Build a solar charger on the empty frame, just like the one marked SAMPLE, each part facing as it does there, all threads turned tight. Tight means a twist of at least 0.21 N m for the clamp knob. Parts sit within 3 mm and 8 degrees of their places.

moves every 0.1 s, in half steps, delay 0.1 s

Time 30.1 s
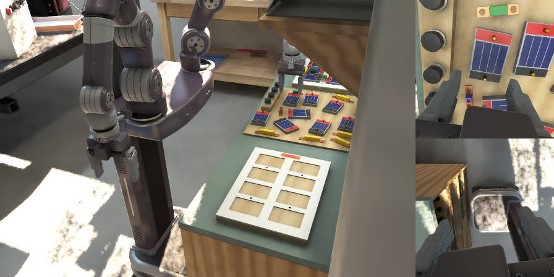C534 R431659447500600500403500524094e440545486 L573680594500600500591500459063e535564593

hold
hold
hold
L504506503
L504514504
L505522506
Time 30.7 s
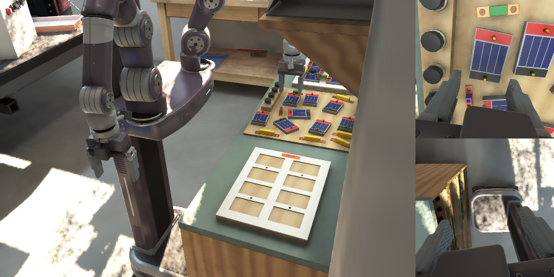C534 R431659447500600500403500524094e440545486 L573681594500600500591500459063e536564593

L504526504
L504530503
L501530502
L500530500
L500528500
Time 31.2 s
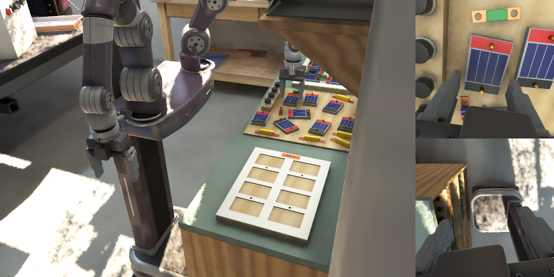C534 R431659447500600500403500524094e440545486 L574688595500600500591500459063e540569593

L498520501
L498512501499500498477
hold
hold
hold
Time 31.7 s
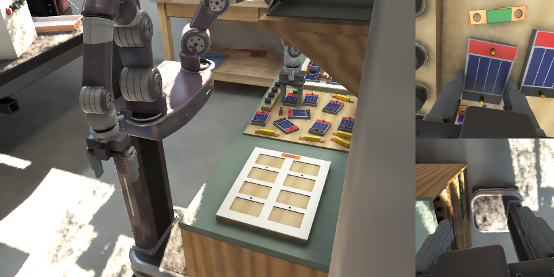C534 R431659447500600500403500524094e440545486 L574693595500600500591500459055e543573594

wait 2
L500490500
L500474500
L500446500
L497428490500504500500
L492432453500514500500
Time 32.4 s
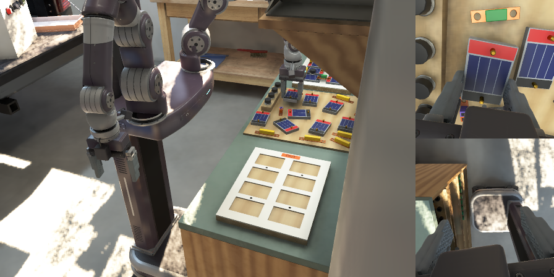C534 R431659447500600500403500524094e440545486 L574685594501600500591499459055e540569593

L490446409500526500500
L488466383501534502500
L486480375499540503500
L485488373498544501500
L487492372498550501500
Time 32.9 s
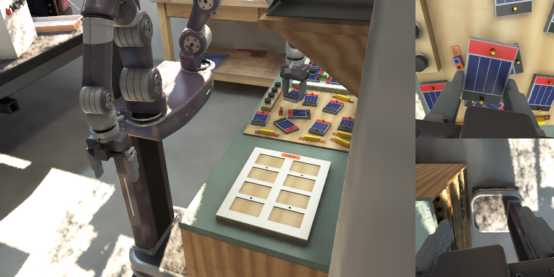C534 R431659447500600500403500524094e440545486 L571675569501600501577500436055e532561581

L485494373498554501500
L485496373496556502500
L485496373496556502500
L485498373498556501500
L485500373497558499500
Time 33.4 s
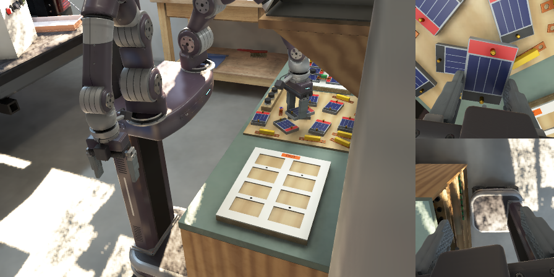C534 R431659447500600500403500524094e440545486 L567674537500600501539501408055e529564563

L486502375497558499500
L486502375498556501500
L486504375498552501500
L487508381497550499500
L489510394497546499500
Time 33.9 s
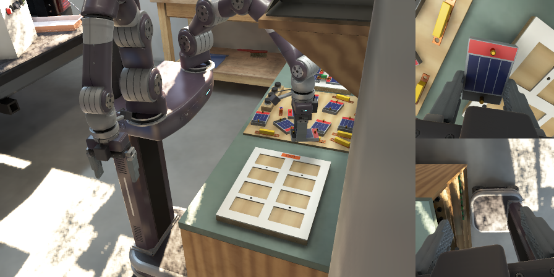C534 R431659447500600500403500524094e440545486 L564675504500600501491501400055e527573546

L490514413497540499500
L492516435497534499500
L495516460497524499500
L496512479498516501500
L498508492
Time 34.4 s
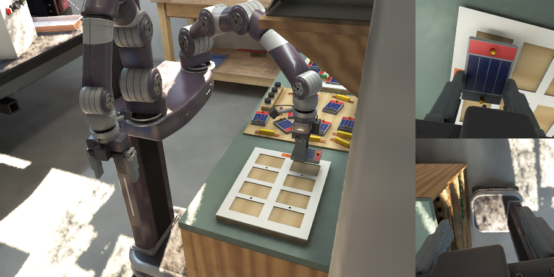C534 R431659447500600500403500524094e440545486 L562679486500600500462500408055e526585535

L499502498
L499500503499500498500
hold
hold
L497512504
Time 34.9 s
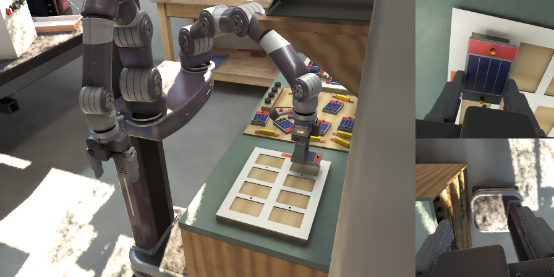C534 R431659447500600500403500524094e440545486 L562680486500600500460500408055e526587534

L496526504500502500500
L496534504
L497530504
L499526503
L499520503
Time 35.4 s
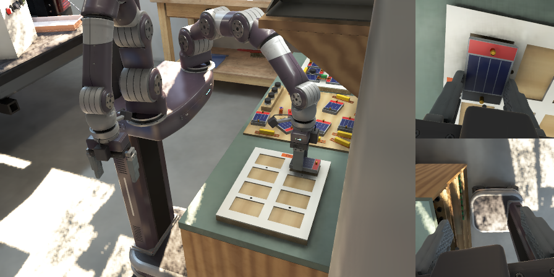C534 R431659447500600500403500524094e440545486 L561687486500600500459500409055e527590533

L499512503
L499506503
hold
hold
hold
L499498503500500500510
